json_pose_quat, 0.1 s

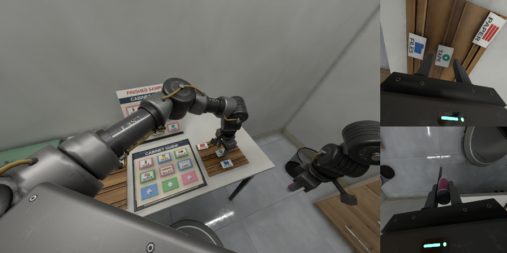R 410 -332 104, 0 0 -100, -71 71 1, 25. L 544 -40 38, -3 -1 -100, 79 61 -3, 49. Base. Head 16 47. Camera 127 20 635, 66 19 -73, 28 -96 0
{"right": {"position": [0.410, -0.332, 0.104], "rotation": [0.001, 0.383, -0.924, -0.003], "gripper": 0.025}, "left": {"position": [0.544, -0.040, 0.038], "rotation": [0.010, -0.439, -0.898, 0.010], "gripper": 0.049}, "base": [0.000, 0.000, 0.000], "head": [0.281, 0.819]}

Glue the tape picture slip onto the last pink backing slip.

{"right": {"position": [0.410, -0.331, 0.104], "rotation": [0.001, 0.383, -0.924, -0.002], "gripper": 0.000}, "left": {"position": [0.545, -0.041, 0.031], "rotation": [0.006, -0.438, -0.899, 0.007]}}
